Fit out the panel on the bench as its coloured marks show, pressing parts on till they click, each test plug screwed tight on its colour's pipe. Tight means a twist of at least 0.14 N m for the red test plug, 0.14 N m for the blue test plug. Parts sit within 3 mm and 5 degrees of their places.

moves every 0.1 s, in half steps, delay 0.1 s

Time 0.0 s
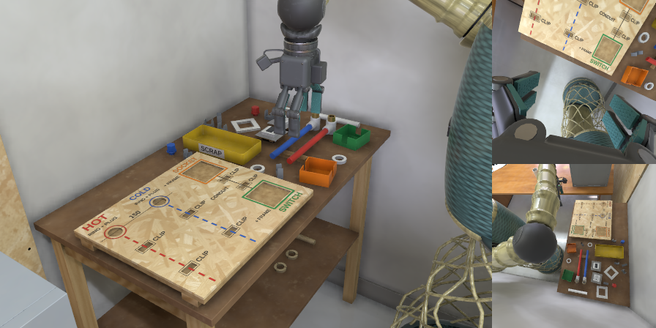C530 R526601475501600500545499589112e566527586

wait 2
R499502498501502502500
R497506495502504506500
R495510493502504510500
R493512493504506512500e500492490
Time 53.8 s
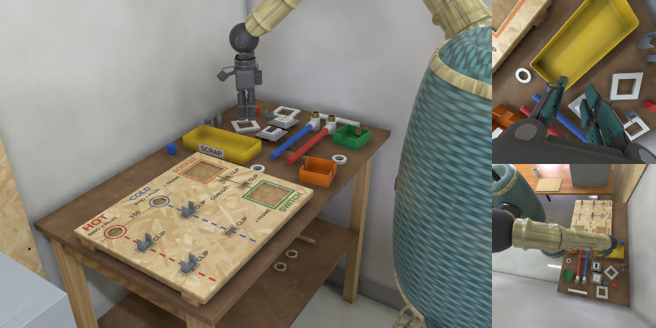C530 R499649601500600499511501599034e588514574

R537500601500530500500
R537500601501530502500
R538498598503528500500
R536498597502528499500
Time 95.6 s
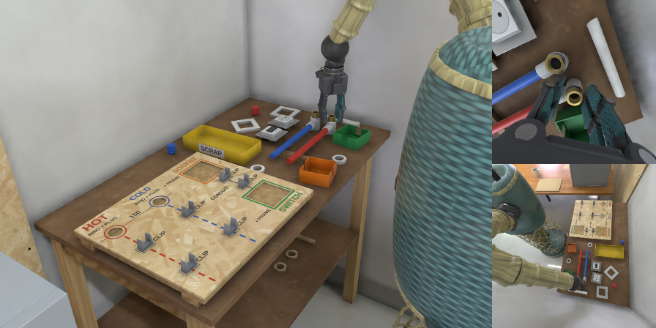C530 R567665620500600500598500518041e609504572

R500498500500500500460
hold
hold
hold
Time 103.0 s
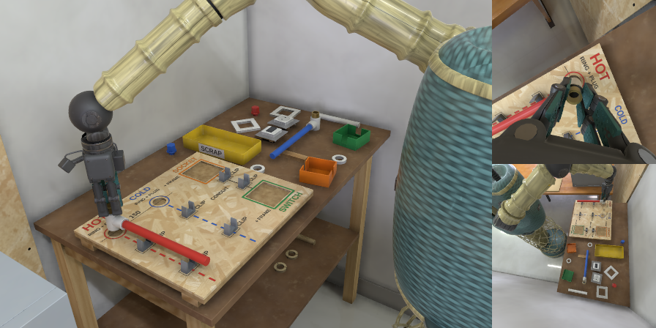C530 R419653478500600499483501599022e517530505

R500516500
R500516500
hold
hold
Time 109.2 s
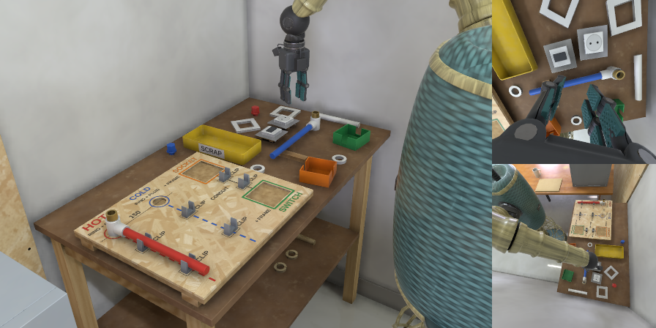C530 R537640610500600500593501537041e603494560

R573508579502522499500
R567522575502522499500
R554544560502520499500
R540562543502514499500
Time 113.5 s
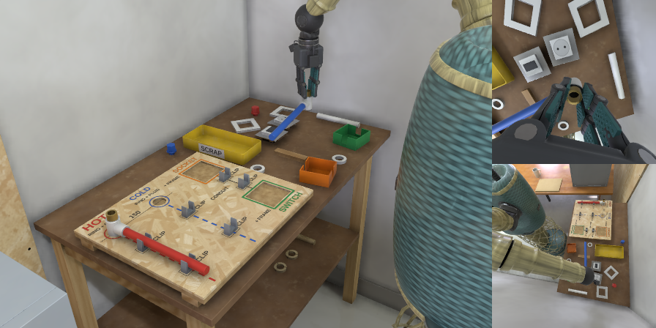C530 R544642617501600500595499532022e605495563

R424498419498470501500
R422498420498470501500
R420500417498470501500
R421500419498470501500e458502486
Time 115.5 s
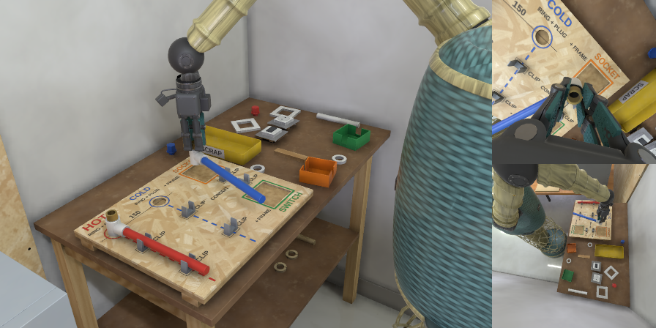C530 R461641530500600500511500599022e551504536

R425504421498472501500e445536470
R433518430498474501500e446540472
R443532440498478501500e448544478
R463538462498486501500
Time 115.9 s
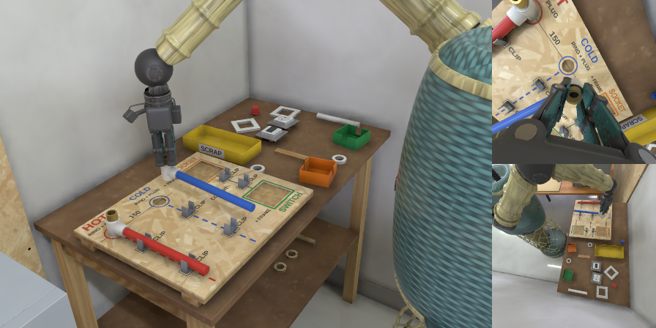C530 R445643513500600500489500599022e539512529

R483536483498494501500
R498522497
hold
hold
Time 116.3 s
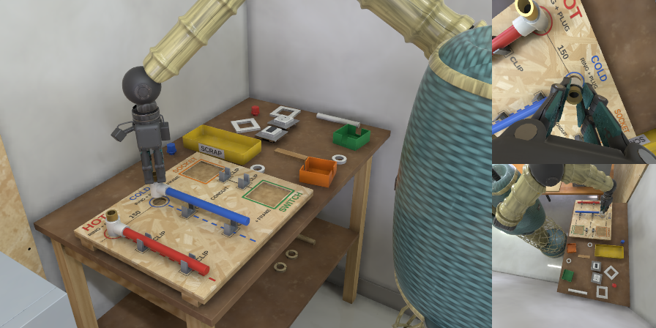C530 R440650508499600499483501598022e533518527

hold
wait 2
R500500500
R501500502
hold
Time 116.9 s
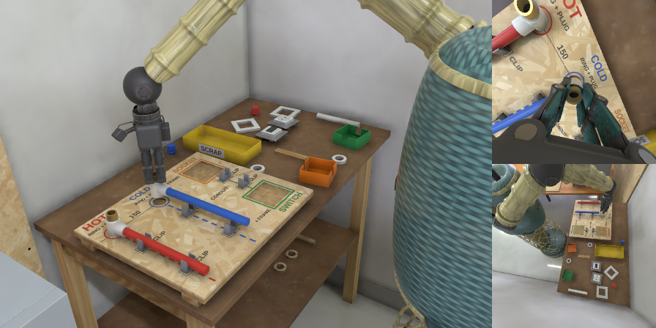C530 R440650508499600499483501598022e533518527

R501498502
hold
R499498498
hold
R502500499
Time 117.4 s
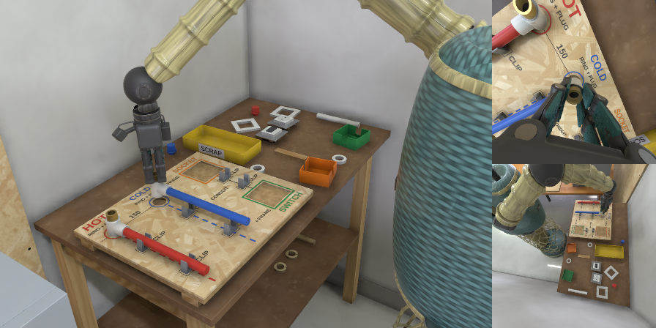C530 R440650508499600499483501598022e533518527

R503504500
R502510499
R500516500
R500518500
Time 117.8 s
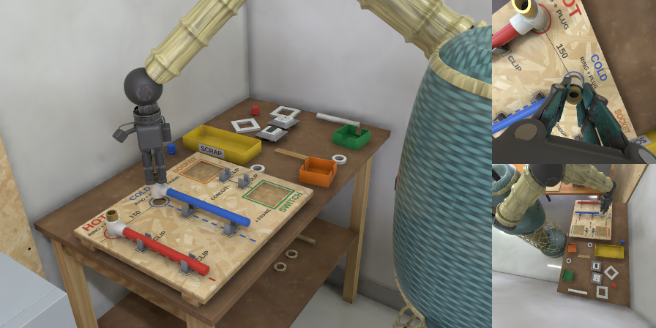C530 R440651508499600499483501598022e533518527

R500518500
R502518499
R500514500
R500508500
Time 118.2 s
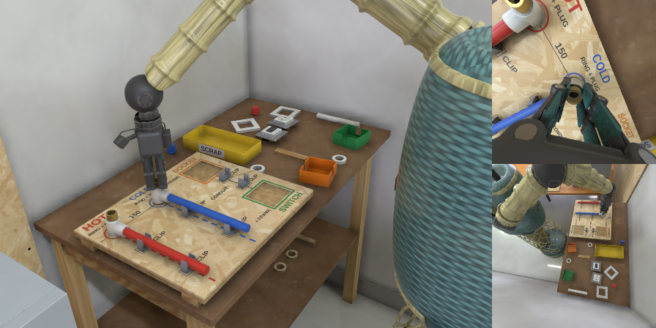C530 R440656508500600499483501599022e531521527

hold
hold
hold
R500506500
R500516500
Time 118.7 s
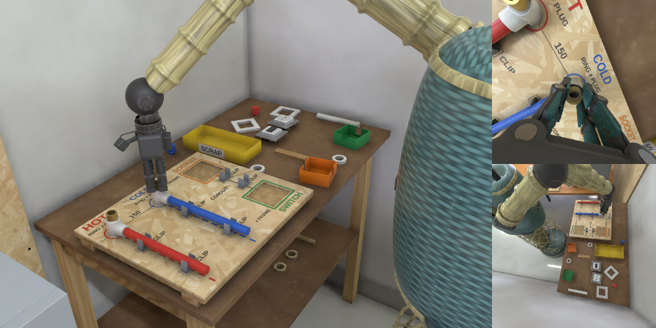C530 R440657508499600499483501599022e531521527

R500522500
R500532500
R500540500
R501546502
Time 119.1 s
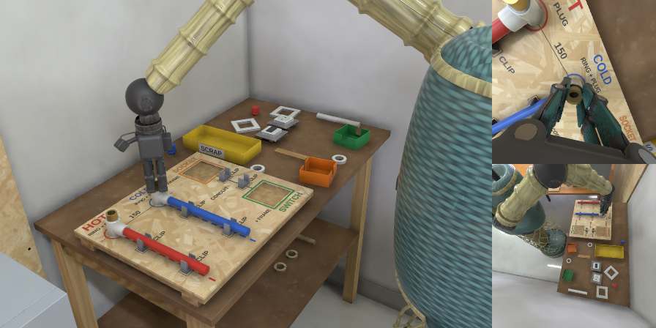C530 R440657508499600499483501599022e530522527

R501548502
hold
hold
R500528500
R500510500
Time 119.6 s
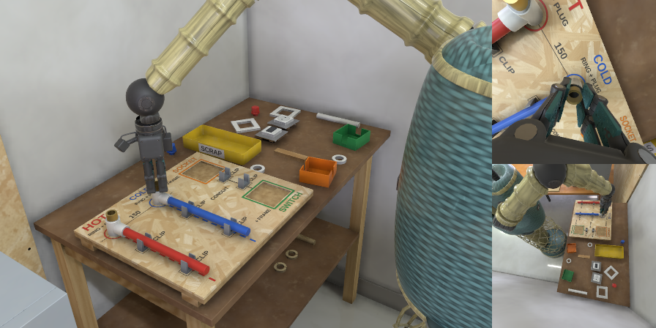C530 R440657508499600499483501599022e530522527

R500500500e505498504
R500494500e503498505
Re502498503
hold
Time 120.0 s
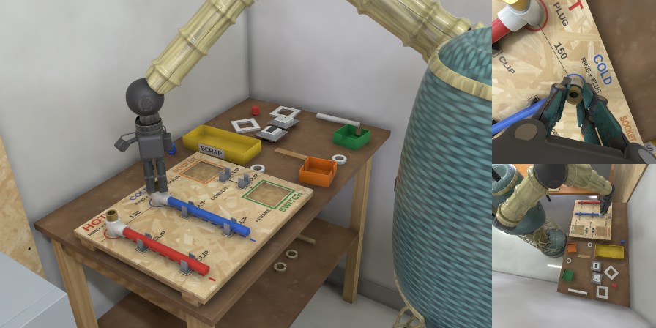C530 R440657508499600499483501599022e531521527

R501494502
hold
R501494502500500500513
hold
hold
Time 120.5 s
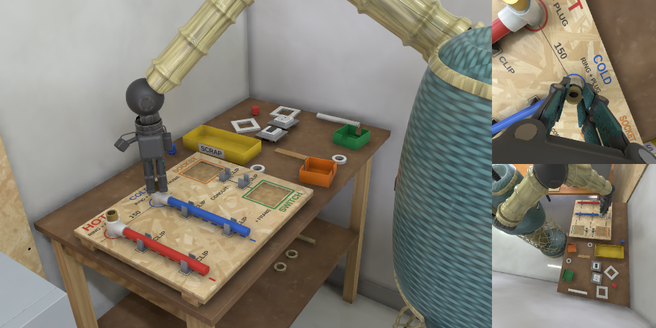C530 R440657508499600499483501599032e531521527

hold
R500498497
R503480498
R510458500500498500500
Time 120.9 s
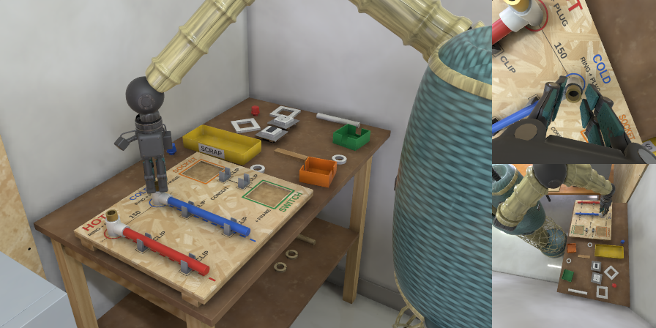C530 R440656508499600499483501599035e531521528

R531440510500492500500
R555434520500484500540
R580452530500478500540e572450542
R596476535502476499540e575460550
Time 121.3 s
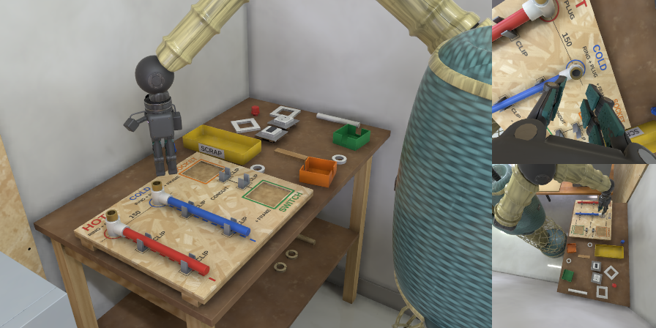C530 R449643511498600499475500597045e540512530

R603492538500474497540e573466551
R603498538500472497526e572470550
R603500535499472498500e573474549
R604502537499474498500e576478549
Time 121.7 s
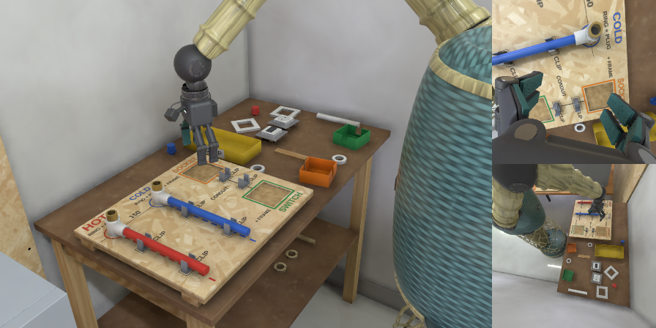C530 R473641520499600499454500589104e560502543

R605500538500474497500e579482547
R605502538502472499500e581484546
R604500537502472499500e583486544
R603500535500474497500e584490543
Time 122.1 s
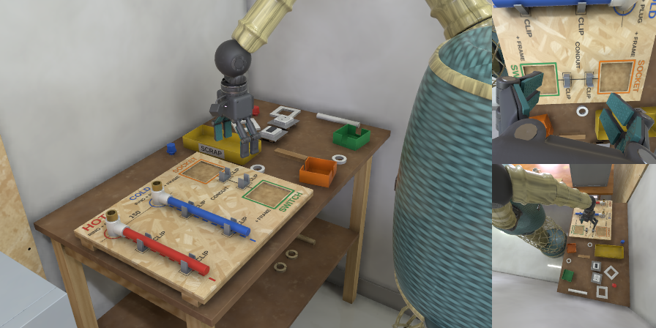C530 R496641528498600500436499577104e578498553

R604502537500474497500
R603500538500472497500
R603498538500472497500
R604500537500474497500e601504539
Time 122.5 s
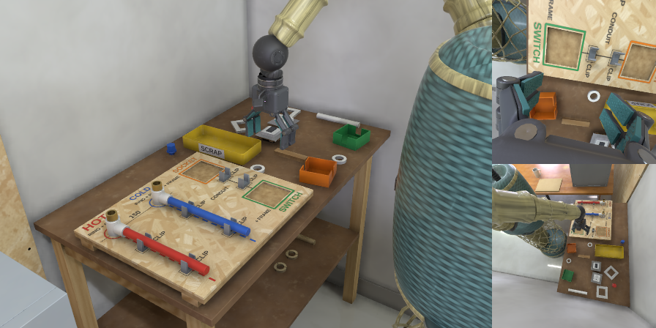C530 R515641535499600499423499564104e593497560

R605506538500474497500e604510537
R601512539500474497500e599514533
R590534534502476499500e571520531
R577560529503480498500e532524529
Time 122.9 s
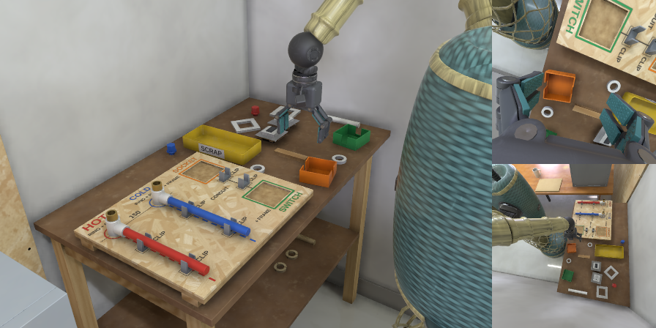C530 R540645544499600499411499546104e620500570

R550584519502488496500e477530523
R524590510500494497500e441530520
R508574504e436524513
R503550500e451518507
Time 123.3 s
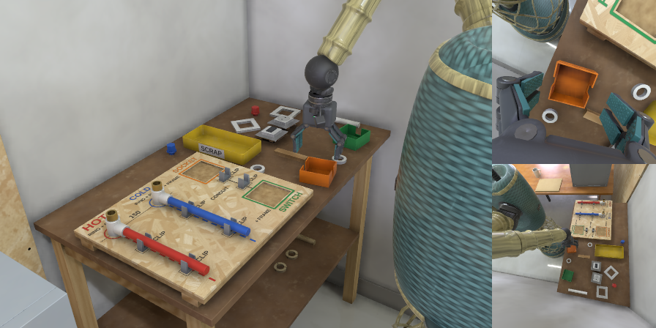C530 R547661547500600499408500540104e615505574

R502524499e475510503
Re492502499
R497498500
hold
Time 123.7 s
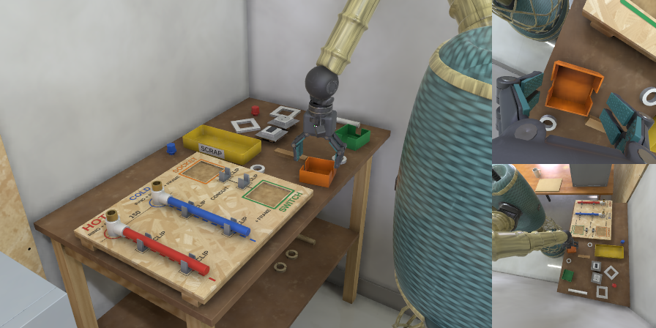C530 R547665547500600500408500540104e608508575

R500502500
R502520499
R503538498e463518507
R500546497e458524510
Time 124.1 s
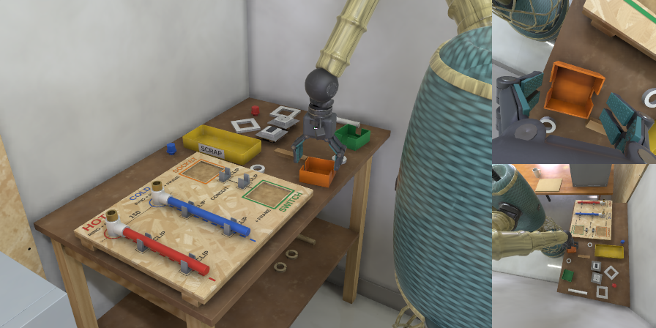C530 R547668547500600500408500540104e606508575

R500540500e463524509
R500524500e479514505
Re494504502
hold
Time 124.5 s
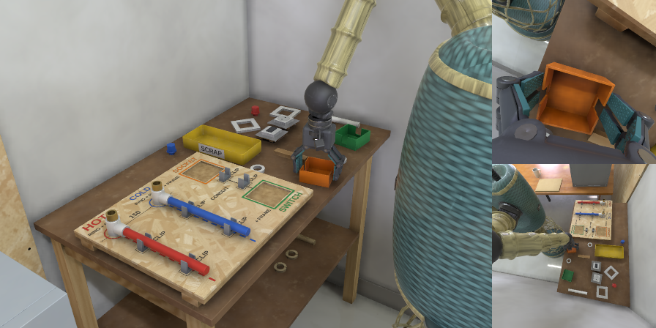C530 R547675547500600500408500540104e599513577

R500498497500500500473
hold
hold
hold
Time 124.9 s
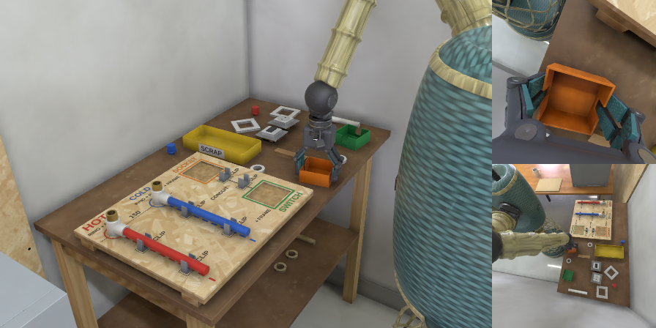C530 R547675546501600499409501540085e599512577

hold
R500500500
hold
R500500500500500500510
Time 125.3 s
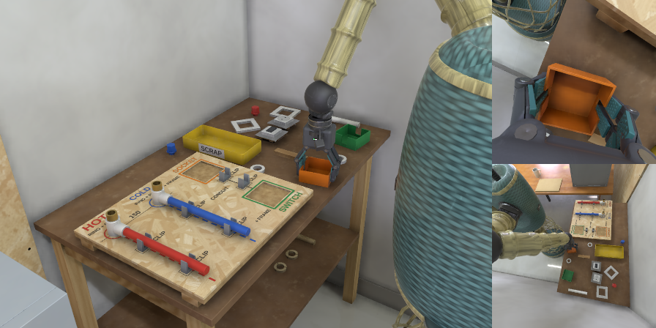C530 R547675546500600499408500540085e599513577

hold
R499500498500500500516
hold
hold
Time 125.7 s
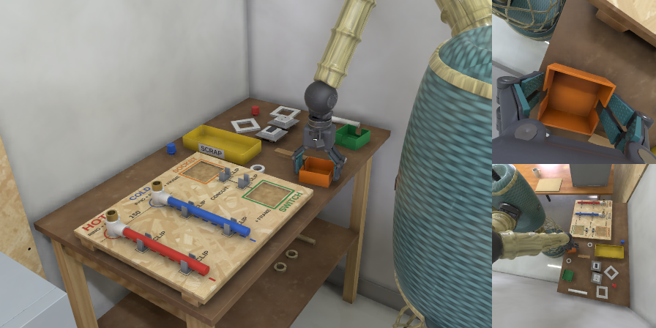C530 R547675546500600499408500540104e599513577

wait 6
R499498498
hold
hold
R500496497
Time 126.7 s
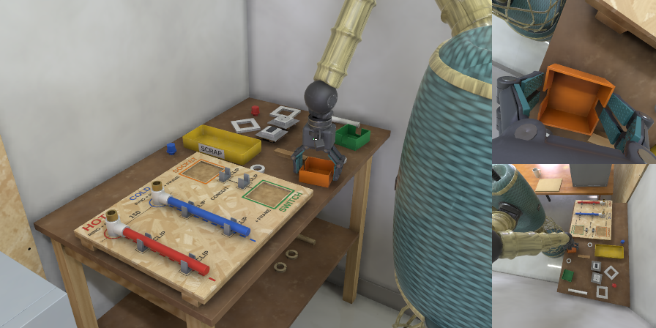C530 R547675546500600499408500540104e599513577

R500480497
R500460500
R500452500
R500458497e540482494
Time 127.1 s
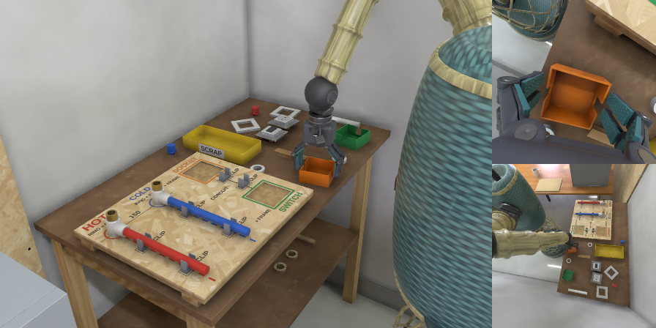C530 R547669546500600500408500540104e604508575

R499476498
hold
hold
hold
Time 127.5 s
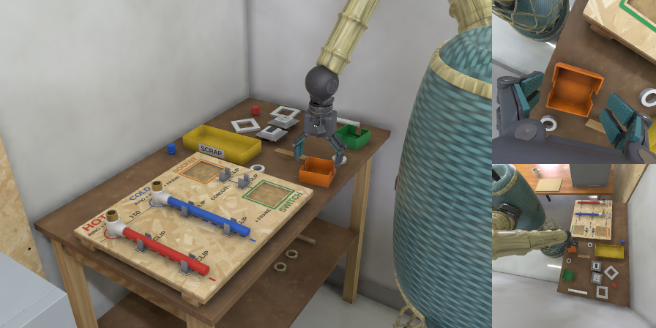C530 R547665546500600500408500540104e608507574

R501512502
R501526502
R500534503
R498536501
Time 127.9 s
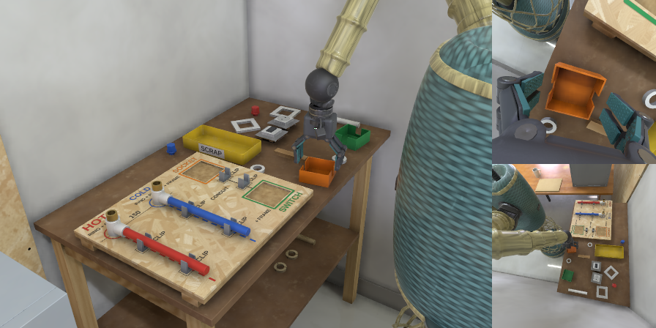C530 R547668546500600499408500540104e605508575

R500532500
R500524497
R500512500
hold
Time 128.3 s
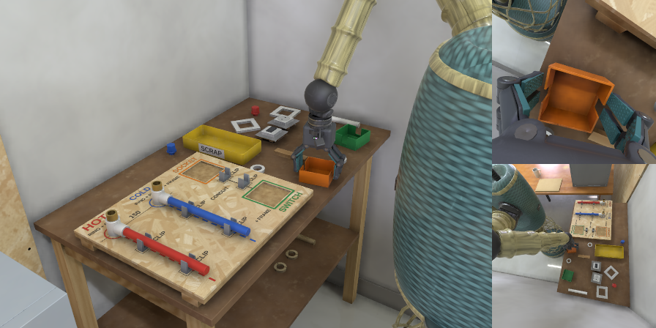C530 R547675546500600499409501540104e598512576

hold
R500500497500500500474
hold
hold
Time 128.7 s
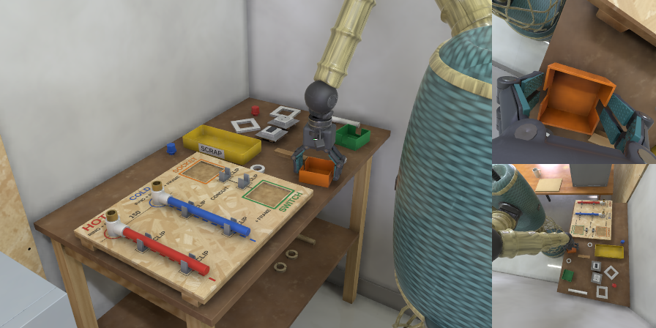C530 R547675546500600499408501540099e598512576

hold
hold
hold
R500480500500500500490e520490498
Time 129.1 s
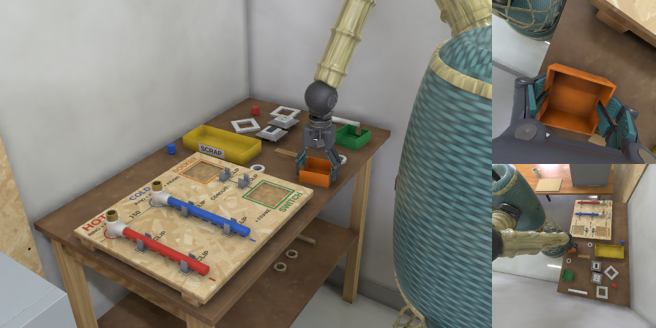C530 R547675546500600499408500540085e598512576

R499456498e540476491
R497428500e563462485
R489410498e573460483
R469408497500502500500e560468485
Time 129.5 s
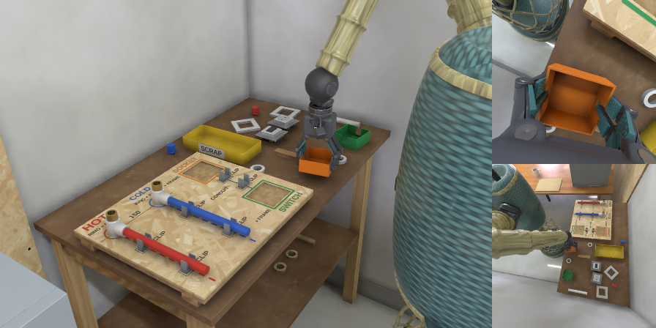C530 R547664547500600500408500540085e606507574

R446420499500504500500e530480486
R418446499500506500500e481494491
R400470497499508498500e444504493
R394490496500508500500e422512494
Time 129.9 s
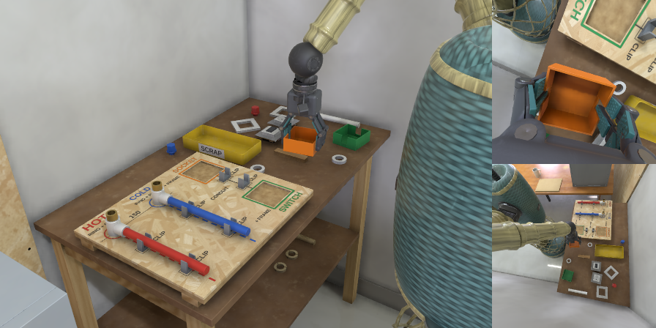C530 R533649546500600500410500543085e612502571

R393498497500506503500e421518495
R394500499500506503500e421520492
R394500499500508503500e423522491
R393500497500508503500
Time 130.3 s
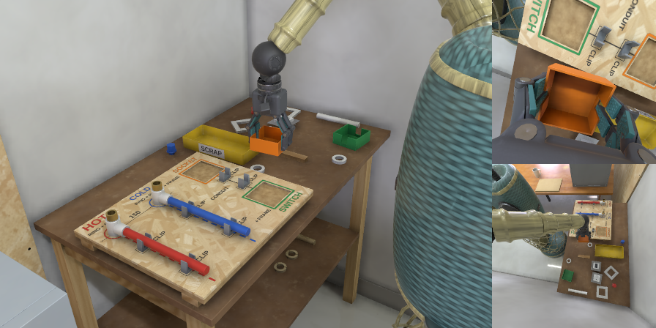C530 R510648546501600499412501548085e595506570

R393498497500506503500
R394500499501506502500
R396502498501508502500
R396510498500508500500e428540487
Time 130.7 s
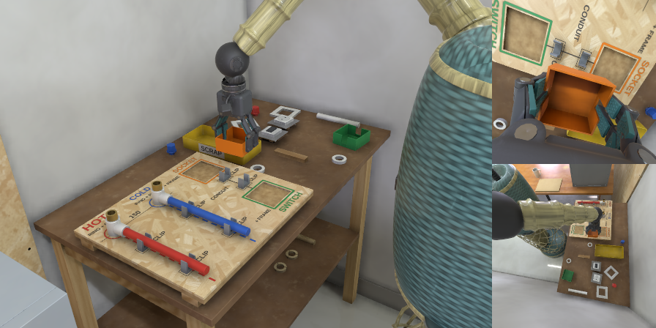C530 R487648545500600499415501553085e578511566

R401522499500506503500
R420546500500504503500
R442562502501504502500
R468560500
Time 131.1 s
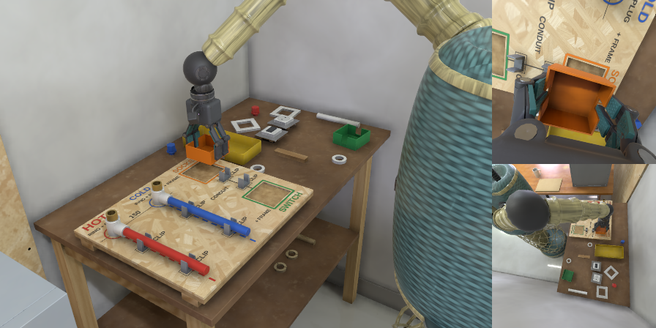C530 R468655545501600498417501556085e562520563

R488546501
R501524502
hold
hold
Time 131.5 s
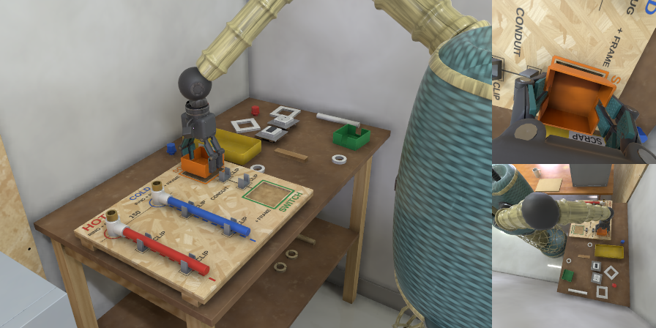C530 R465664545500600499418501557085e554527562

hold
R499500496
R499502496502500499500
R499504496
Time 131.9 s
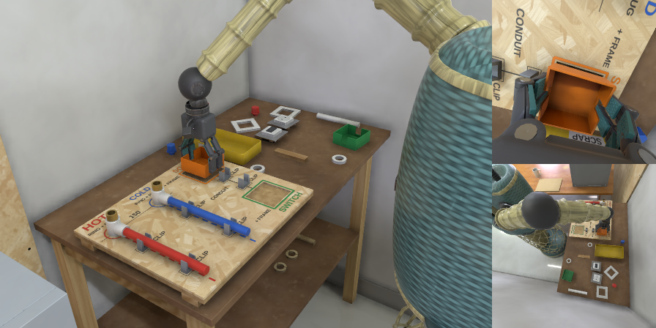C530 R465664545500600499418501557085e554526562

R499506498
R500510500
R500516500
R500518500
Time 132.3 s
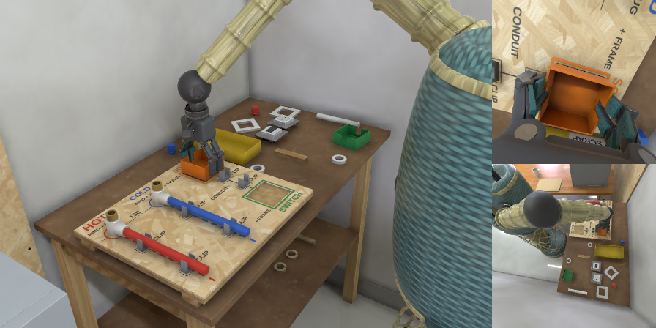C530 R465666544500600500418501557085e552527561

R500518500
R500518500
R500526500
R500534500e489520505
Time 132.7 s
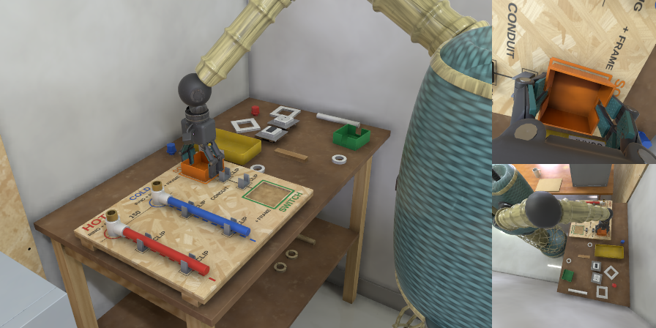C530 R465667544500600500418500557085e552528561

R500538500e488522504
R500540500e487520502
Re487518499
hold
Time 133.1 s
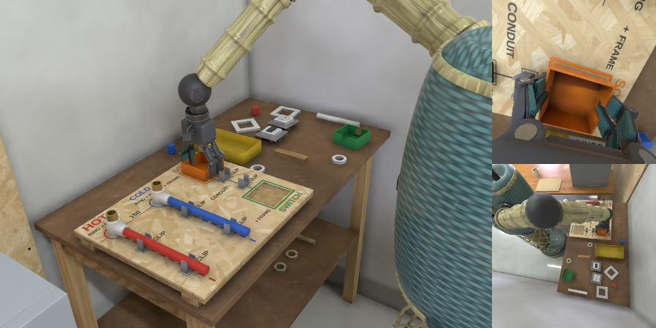C530 R465667544500600500418501557085e552529562

hold
R500524500
R500510500
R500502500
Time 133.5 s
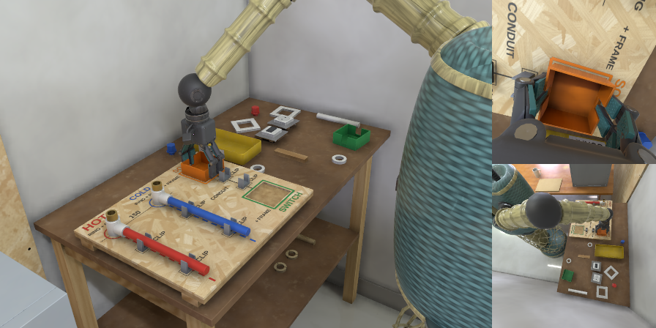C530 R465667544500600500418501557085e552529562

R500496500
R499494498
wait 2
R500494500500500500513
hold
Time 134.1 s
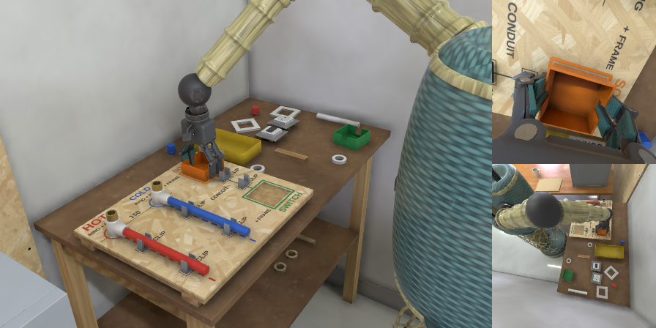C530 R465667544500600500418501557085e552528561

hold
hold
R502492499
R503472500
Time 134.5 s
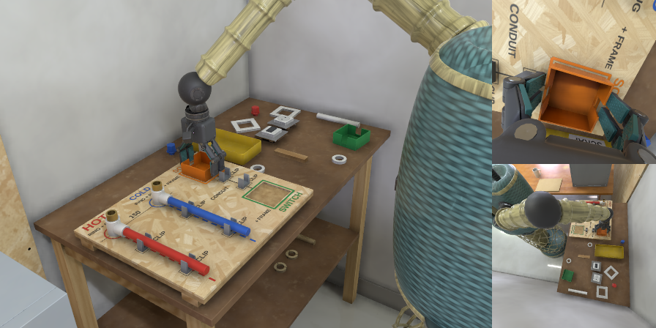C530 R465667545500600500418500557098e552528561

R513446505500506500500e533470506
R534426513500514500500e553452509
R554434525500522500506e566446510
R574456536500530500500e570450509
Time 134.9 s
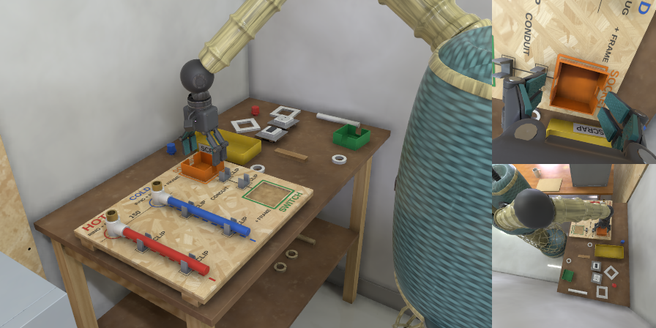C530 R468656546500600500421500561098e559521562

R585480540500536500500e569458510
R589492543500538500500e564464511
R590498541499538498500
R589500540500538497500
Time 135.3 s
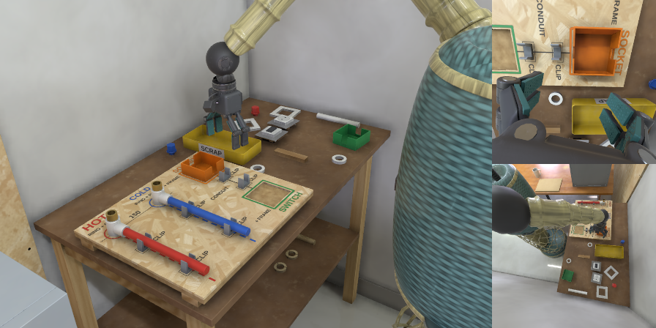C530 R488650556499600500441500581104e578509565

R588500541502536499500
R588500541502536499500
R589500543500538500500e559476505
R589500543500538500500e561478503
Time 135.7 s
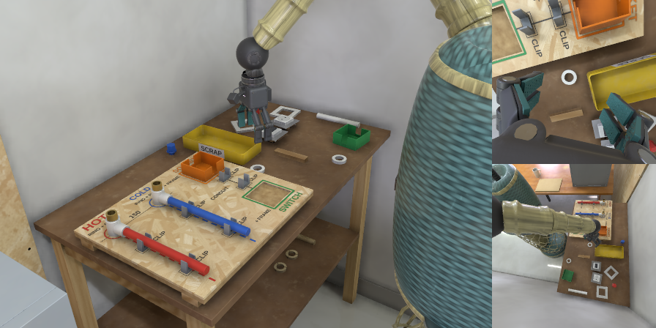C530 R507650565500600500466500594104e591503565

R588500541500536497500e556478500
R588498541500536497500
R588498541502536499500
R588498541502536499500
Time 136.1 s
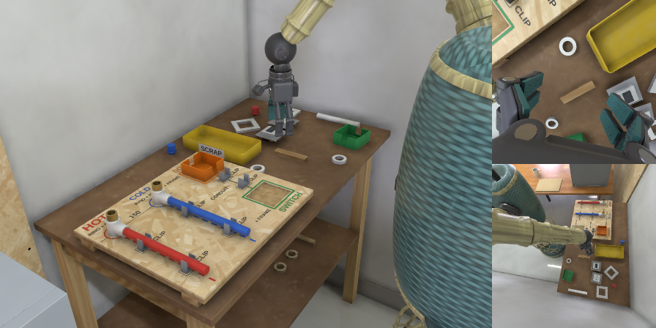C530 R526650574499600500494500600104e604498565

R588500541502536499500
R588500541500538500500e554486496
R588500541499538498500e557488497
R589498543500536497500e551488493
